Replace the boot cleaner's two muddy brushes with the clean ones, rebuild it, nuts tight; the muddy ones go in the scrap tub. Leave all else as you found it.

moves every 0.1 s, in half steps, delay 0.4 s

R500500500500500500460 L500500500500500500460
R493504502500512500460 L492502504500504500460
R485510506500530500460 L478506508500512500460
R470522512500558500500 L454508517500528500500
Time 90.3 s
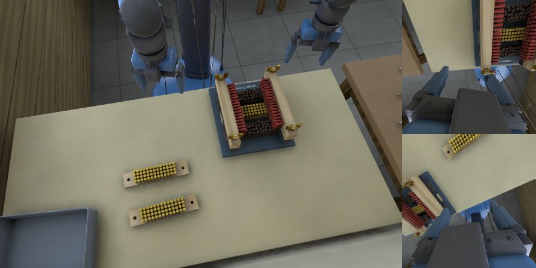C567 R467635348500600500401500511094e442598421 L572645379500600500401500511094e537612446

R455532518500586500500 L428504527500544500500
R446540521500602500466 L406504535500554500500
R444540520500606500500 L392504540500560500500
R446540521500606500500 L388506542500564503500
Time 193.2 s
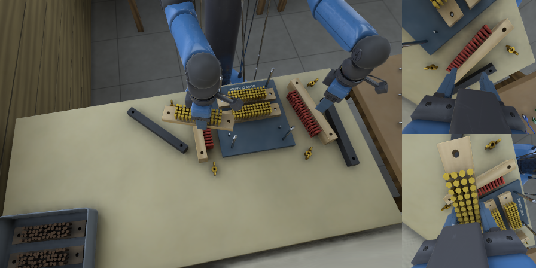C567 R495660336499600500516500599046e476617412 L594668355500600500560500580056e580618433

R606548507500480497500
R596548507498482499500
R572538506500486500500
R543524503501492498500
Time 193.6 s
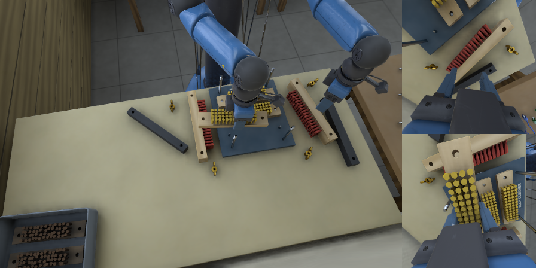C567 R524667338499600500497500600046e483616407 L594668355500600500560500580056e580618433

R520510500
hold
R500498500
hold
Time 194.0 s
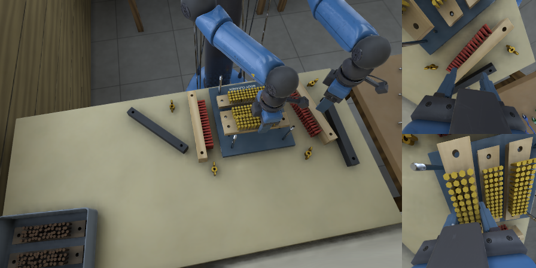C567 R543676340499600500485500599046e492613402 L594668355500600500560500580056e580618433

R500500500
R500510500
R498520499
R497534500497498500500
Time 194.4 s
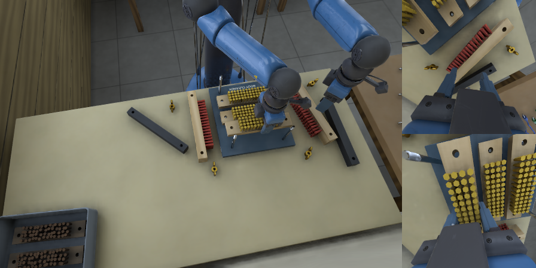C567 R544677340500600501484499599046e493612401 L594668355500600500560500580056e580618433

R497544500
R499538502500500500500
R500526500
R500518500
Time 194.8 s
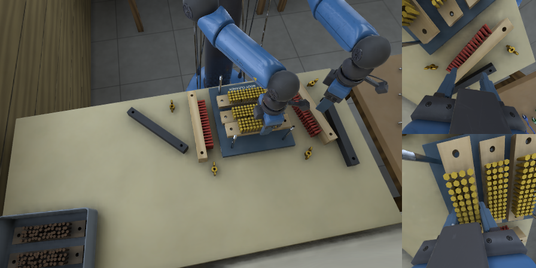C567 R544681340500600500484500599046e493612401 L594668355500600500560500580056e580618433

R500512500
R500506500
hold
hold
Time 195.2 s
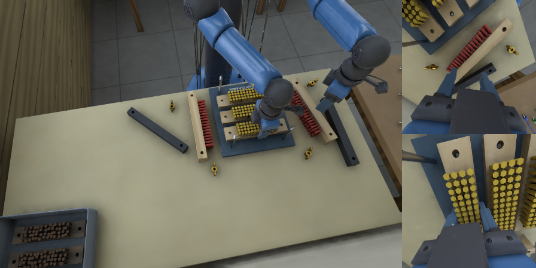C567 R544689340500600500484500599046e494611400 L594668355500600500560500580056e580618433

R500500500500500500510
R500500500500500500509
hold
hold
R500490500 L503502502500488500500
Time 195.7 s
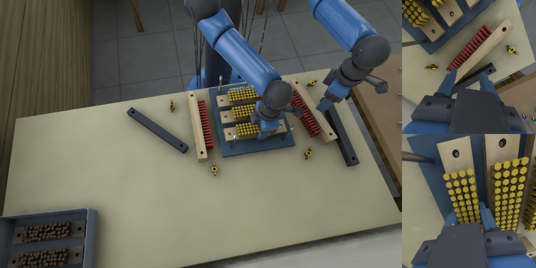C567 R544690340500600500484500599046e494611399 L594668355500600500560500580056e580618433

R500474500 L508506506500468500500
R499454502 L513510513500442500500
R499432502 L521514519500416500500
R488430503500492500500 L524516521500402500500
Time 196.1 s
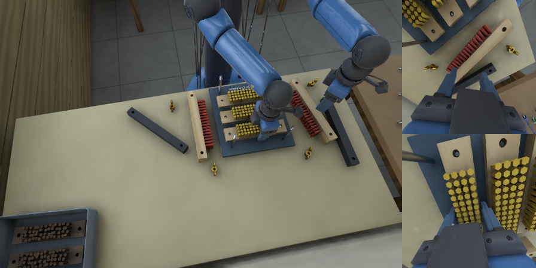C567 R544690340500600500484500599055e494611399 L594668355500600500560500580056e580618433

R467448507500480500500 L524518521500398500500
R437472512502464501500 L525518520500396500500
R406494515502446501500 L524518521500396500500
R387506518500434500500 L522518520501398498500
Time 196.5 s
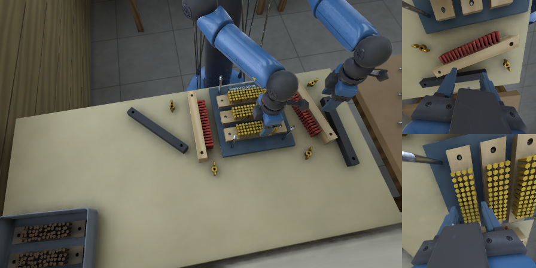C567 R543678340501600500483500599055e493612401 L598671358500600500511500599056e580618435

R380510520500430500500 L522516520501398498500
R380510520499428502500 L524516521500396500500
R380510520499428502500 L525518523500396500500
R380508520499428502500 L524518519500410500500
